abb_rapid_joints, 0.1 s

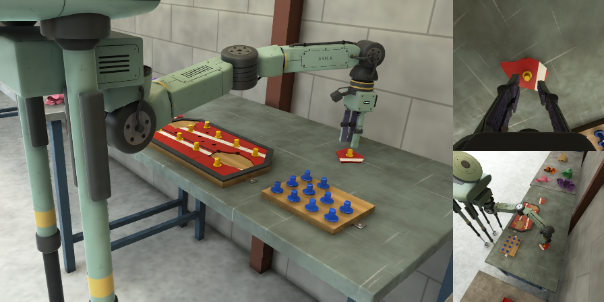R joints -11 103 95 44 -102 -96 -3, 894 -133 60, -1 0 -100, -51 -86 0, 34. Torso joints 619. Base. Camera -132 -711 446, 63 68 -37, 75 -66 6
MoveAbsJ [-10.9,102.6,95.0,44.0,-102.5,-96.2,-2.7], vmax, fine, tool0;
g_MoveTo 34.3;
Set_torso [619.3];
Set_base [0.0,0.0,0.0];

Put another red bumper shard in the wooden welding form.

MoveAbsJ [-10.5,102.1,95.1,43.3,-101.8,-95.5,-2.2], vmax, fine, tool0;
Set_base [0.2,0.1,0.0];
